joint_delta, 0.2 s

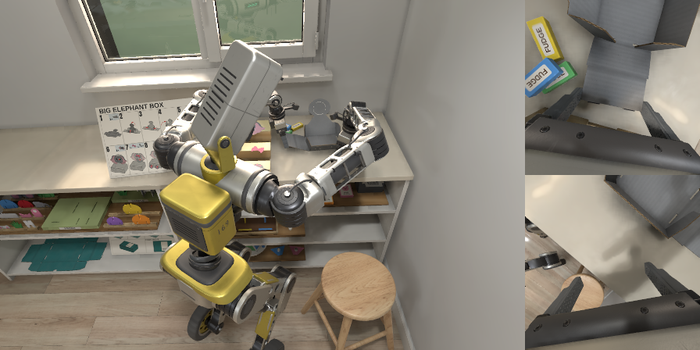R joints 104 23 -119 61 -60 72 -60, 573 -157 88, 0 14 -99, 100 0 0, 109. L joints 92 25 -104 64 -80 67 -13, 592 131 45, 14 -17 -98, -78 -63 -1, 102. Torso joints 283. Base. Camera -441 -516 923, 59 45 -67, 57 -82 -5

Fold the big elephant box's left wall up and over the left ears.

L494505512500512516407495 B500500500
